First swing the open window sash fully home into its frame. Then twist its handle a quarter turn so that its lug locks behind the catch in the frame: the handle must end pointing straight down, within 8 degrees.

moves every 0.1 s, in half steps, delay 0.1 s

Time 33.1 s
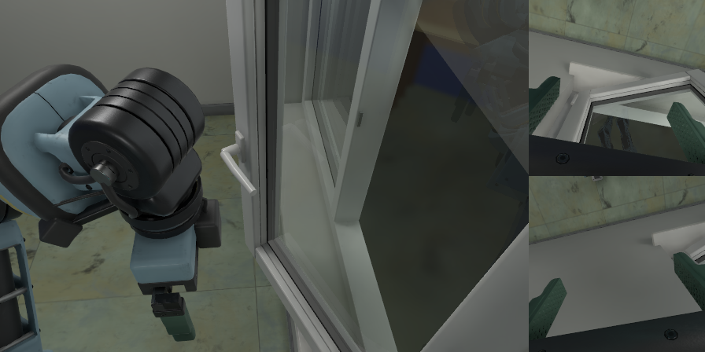C547 R491597219500600500492500600110e472580156 L476597301500600499491501600110e413581322

hold
R501500498 L498506509498494493500e490514518
R504500495 L494514523493482484500e472530537
R505500497 L490518534488474477500e457540545
R504500498 L489516535488472477500
R504500495 L489516532488472477500
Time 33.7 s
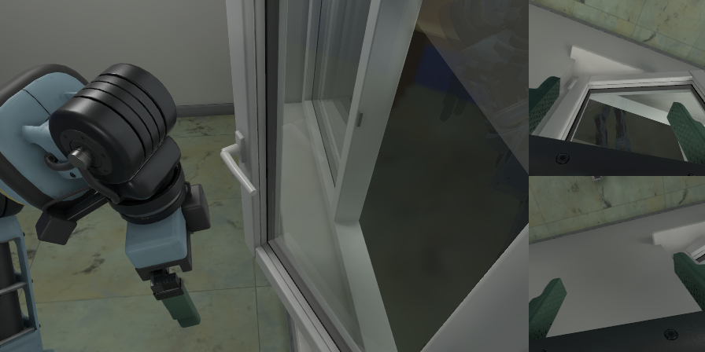C547 R492597219500600500492500600110e472580155 L475600306513599495478508597110e408586328

R506500492 L489516532488472477500
R508500494 L487514534488472477500
R505500497e494496498 L488512537488472477500
R505500497 L486512538488472477500
R504500495 L486512538489470478500
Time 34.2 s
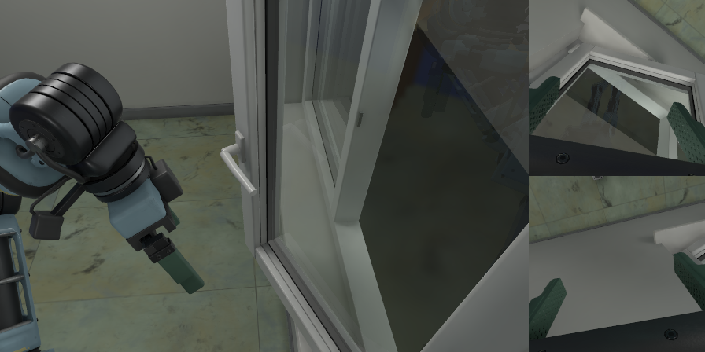C547 R494597217500600500492500600110e472580154 L471604315536593490457526587110e396600338

R504500495 L488512537489470478500
L489512535489472478500
L490510534489472478500
L490508534488470480500
R500500500 L492506532488470480500e486554517
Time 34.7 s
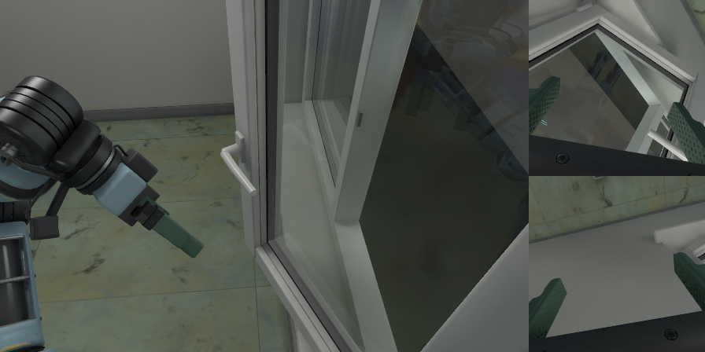C547 R494597217500600500492500600110e472580154 L468607325557582494443544569110e389617346

L496506530488470480500e488550514
L496506530488470480500e491550514
L497506531488470480500e490548509
L496506533488470480500e482542503
L495508535488470480500e470538496
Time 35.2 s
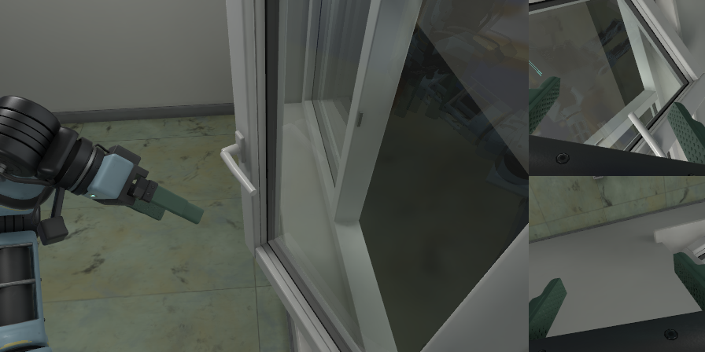C547 R494597217500600500492500600110e472580154 L467609333572569503437563546110e387631350

L493510536488472480500e458536488
L495514537487472479500
L494518539487472479500
L494520539488472477500
L495522540488474477500
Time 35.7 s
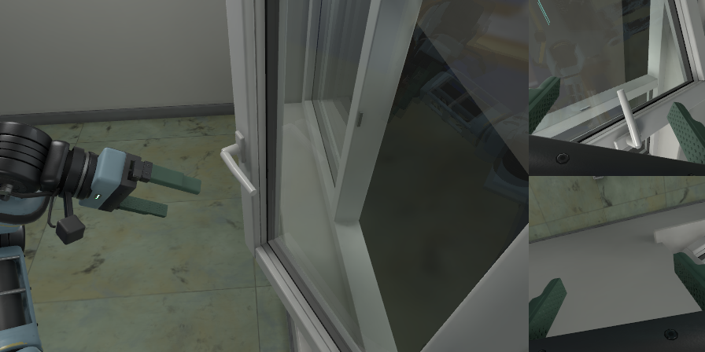C547 R494597217500600500492500600110e472580154 L466613343582555516443579521110e376642347

L496522539485474477500
L497516529488480483500
L498508514
hold
hold
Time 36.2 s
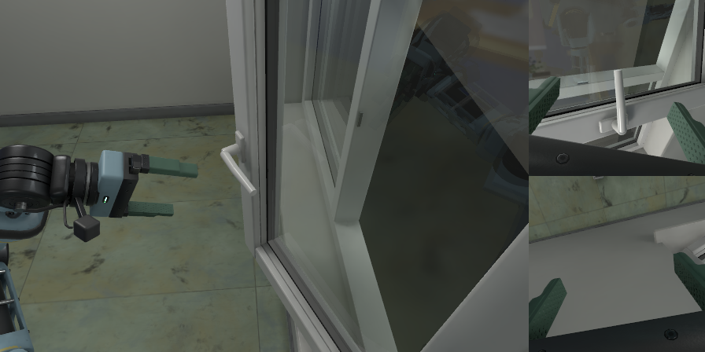C547 R494597217500600500492500600110e472580154 L465617350586544525453588505110e366649341

L503502503500500500460
L522516521494496495460
L540532539489494491460
R502500501 L551540548486492488460
L554538548487492487465
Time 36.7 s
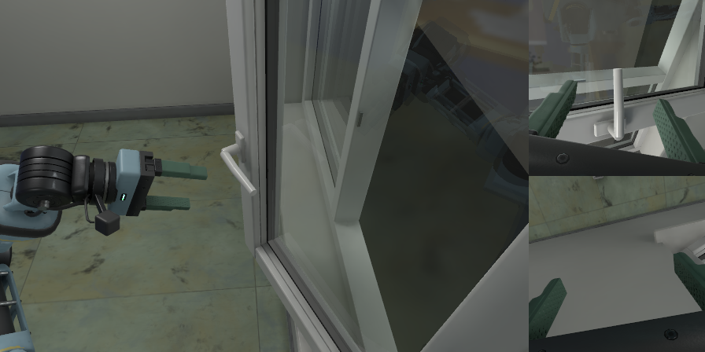C547 R494597216500600500492500600110e472580154 L471621356587542526457590499071e367650342

L557536545487492487500
L559536541487492487500
L562534538487494487500
L561532533488494490500
L550524524492496494500
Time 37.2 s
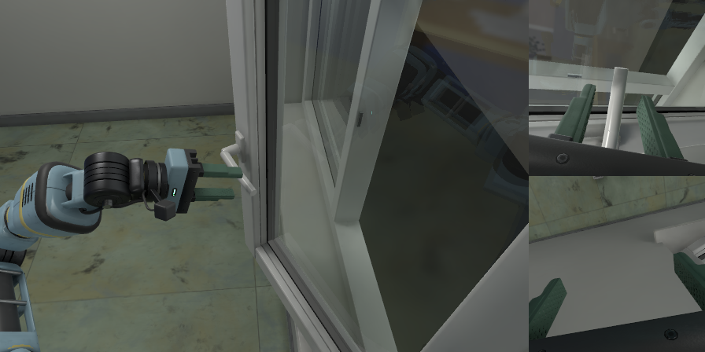C547 R494597217500600500492500600110e472580154 L487631367590535527468594486044e371651344

L535516514497498497460
L518506507501498498460
L506502502500500500465
L503500500500500500500
hold
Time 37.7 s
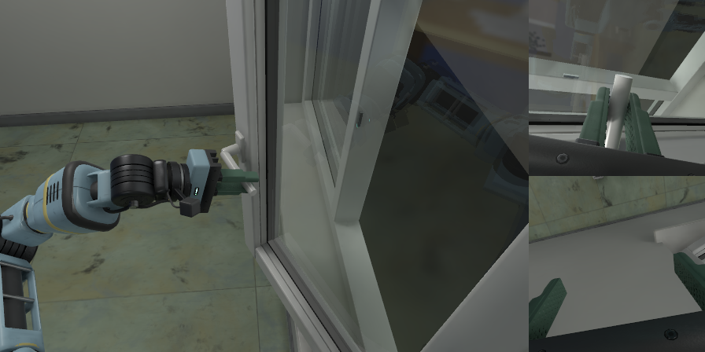C547 R494597216500600500492500600110e472580154 L493634370590534528470594482017e375650347

hold
L516500508502504501500
L533500517502510501500e533504517
L555502528502516501500
L568502533502518501500
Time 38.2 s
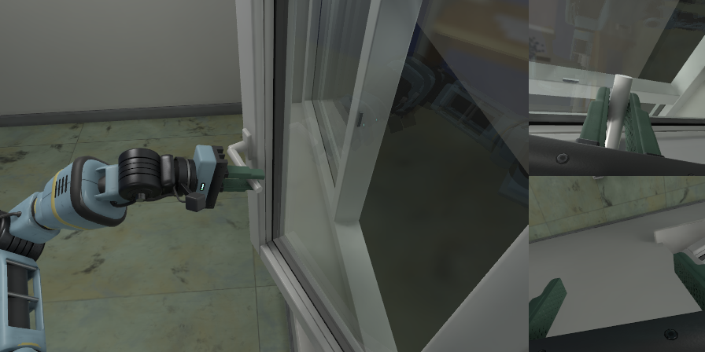C547 R494597216500600500492500600110e472580154 L498634373591534523470594484017e378650349

L577502536503520500500
L580502532502520501500
L579504530502520501500
L579504527502520501500
L576504521502518501500
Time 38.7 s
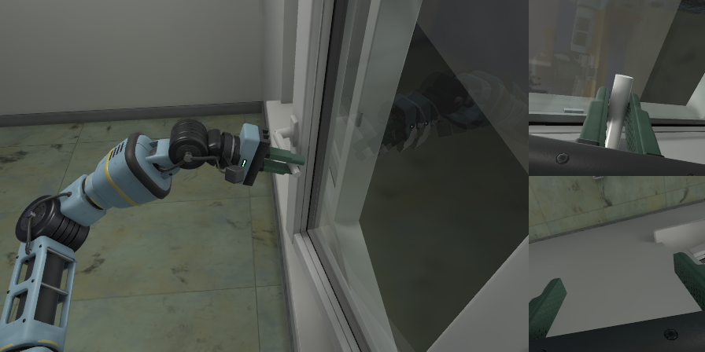C547 R494597217500600500492500600110e472580154 L518633382594533504468594490017e398649356

L570506519502516501500
L558506515502512501500
L546506510503508503500
L533506507502506504500
L527506505503506503500
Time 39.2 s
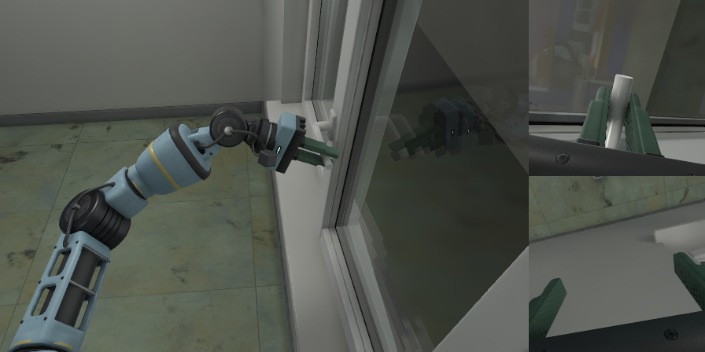C547 R494597217500600500492500600110e472580154 L534633385594532491467594495017e418646358

L523506504502504501500
L519506503502502501500
L516506503502502501500
L516508503502502504500
L516508503
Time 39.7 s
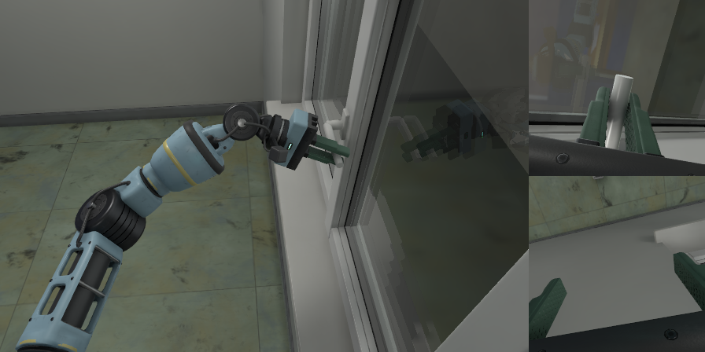C547 R494597216500600500492500600110e472580154 L539633386594532486467594497016e426646357

L516508503502502501500
L520508504
L526508503502504501500
hold
L527508505
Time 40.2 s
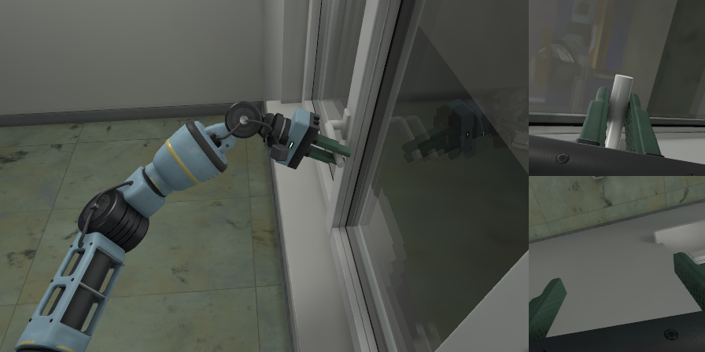C547 R493597216500600500492500600110e472580154 L539633386593533485466594497017e429645357

hold
hold
L523520506518498500500
L519532508534496503500
L519546511545498506500
L518558513546500510500
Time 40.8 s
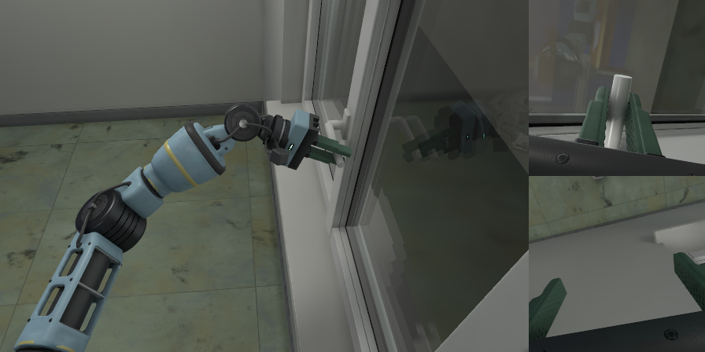C547 R493597216500600500492500600110e472580154 L539633386594532490468595504018e427646357

L519560518548500511500
L518560523546500510500
L517558527546500510500
L517556530546500510500
L516554534546500510500
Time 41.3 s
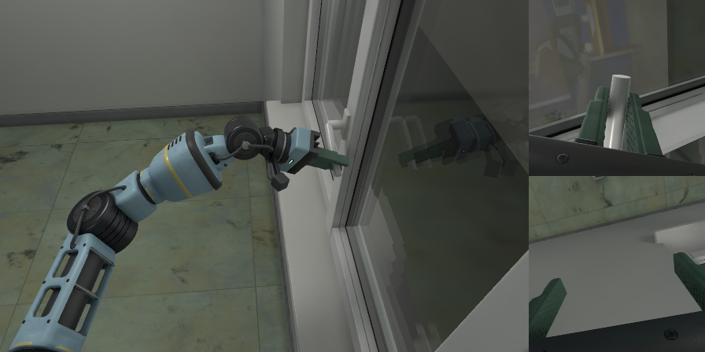C547 R493597215500600500492500600110e472580154 L539641388593536503465587536018e422647357

L516552537546500510500
L515550541546500510500
L514546543545498509500
L513544547545498509500
L513540550545498509500
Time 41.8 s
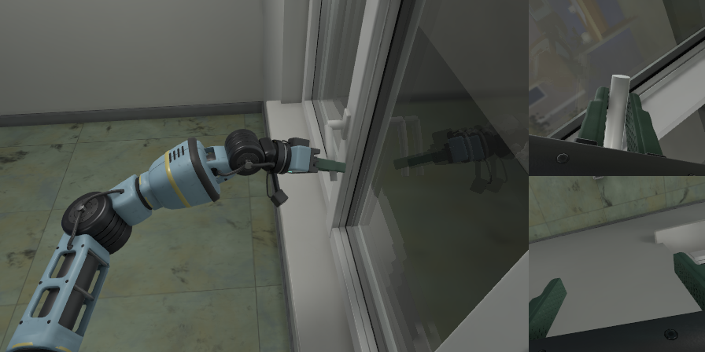C547 R493597215500600501492499600110e472580154 L539648393592536516462568563018e420648358

L511538553545498509500
L509534555545498509500
L508530556546498507500
L508526556545498506500
L507520558543498507500
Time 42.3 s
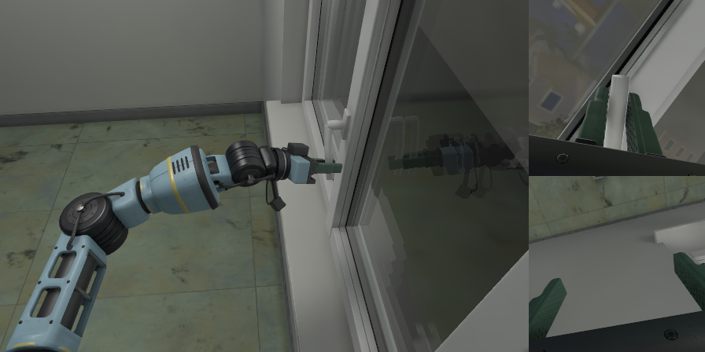C547 R493597215500600501492499600110e472580154 L538653400591531528460540583018e418649358

L505518559543498507500
L504512561545498506500
L504508561543496505500
L502506557537496505500
L505502551533496504500
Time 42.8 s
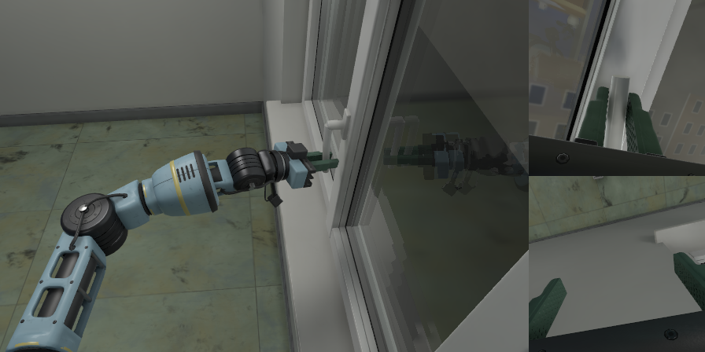C547 R494597215500600500492500600110e472580154 L537655408590523537460508591018e418649358

L504500545526496503500
L504500539519496503500
L505500535514496502500
hold
hold
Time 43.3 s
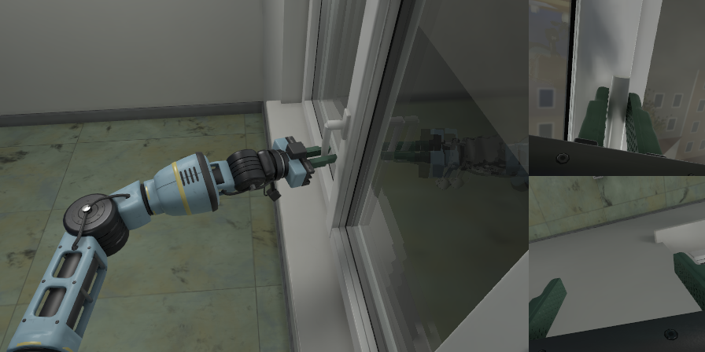C547 R494596216500600500492500600110e472580154 L537655412590518541460492591018e418650358

L501500514494496501522
L497502503482496500500
L495504493484498500500
L485496490494498501521
L465492489
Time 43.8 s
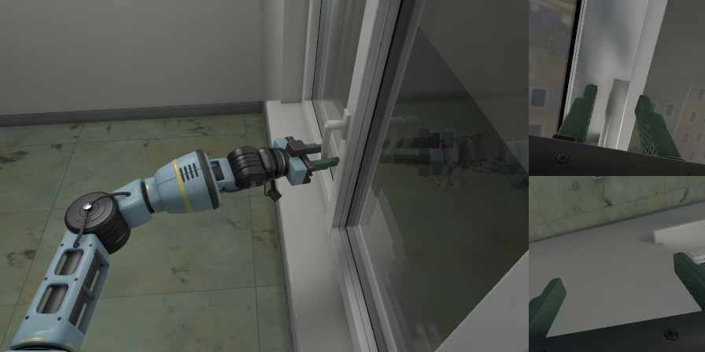C547 R495597217500600500492500600110e472580154 L537656412589521540459502591040e417649358

L445494488500500500540
L422496487500500500540
L409494481502500501535
L411492478
L427492481e429488482
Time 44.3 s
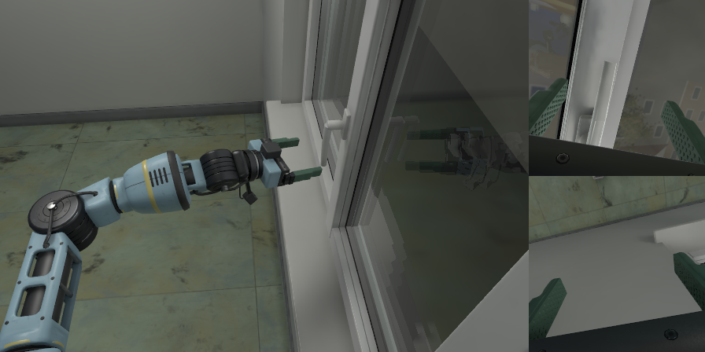C547 R494597217500600500492500600110e472580154 L521654409589521541458501591103e400646356

L459498490e458498488
L487502497
hold
hold
hold
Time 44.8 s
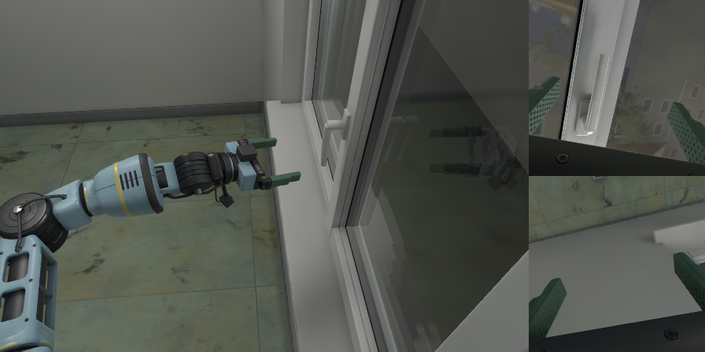C547 R494597217500600500492500600110e472580154 L510653406589522541458501591110e390645354

hold
hold
hold
hold
hold
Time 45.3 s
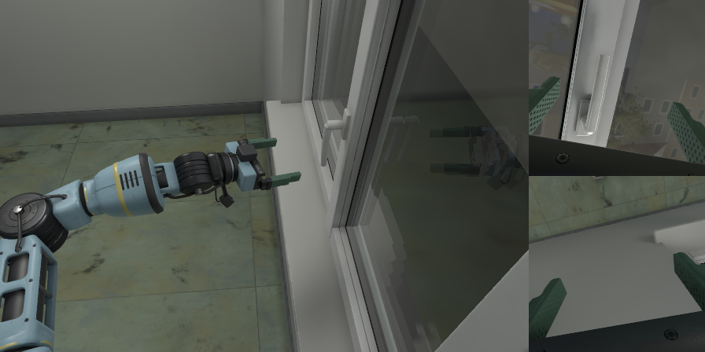C547 R494597217500600500492500600110e472580154 L510653406589522541458501591110e390644354

hold
hold
hold
hold
hold
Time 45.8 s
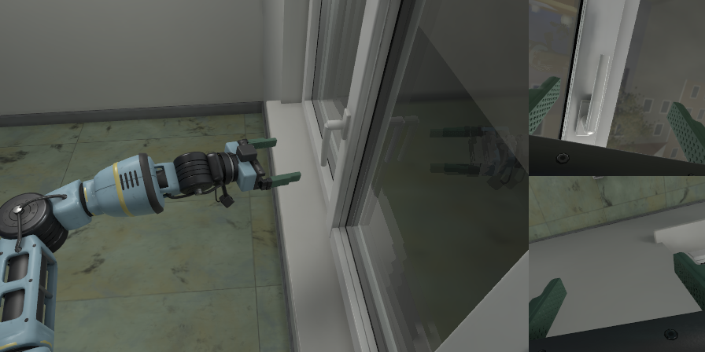C547 R494597217500600500492500600110e472580154 L510653406589522541458501591110e390644354

done
